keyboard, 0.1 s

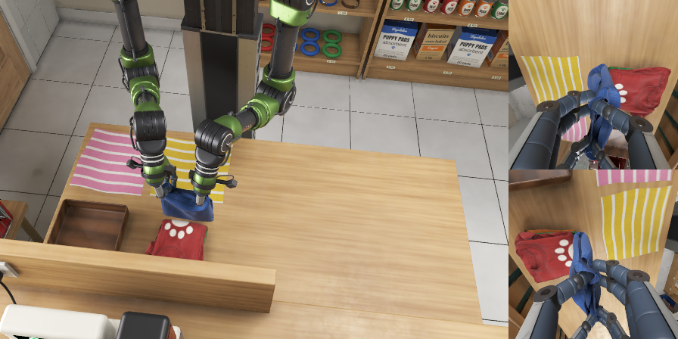R -204 1141 701, 17 98 14, 18 -17 97, 0, tips 0 -6 142, 12 7 145, -12 6 145. L -104 1140 680, -10 98 20, -22 17 -96, 0, tips 0 6 142, 12 -7 144, -12 -7 145. Base. Camera 1356, 3 83 56, 100 -4 0

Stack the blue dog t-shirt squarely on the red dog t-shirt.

R> a1 f2 s1 L> a1 f2 s1
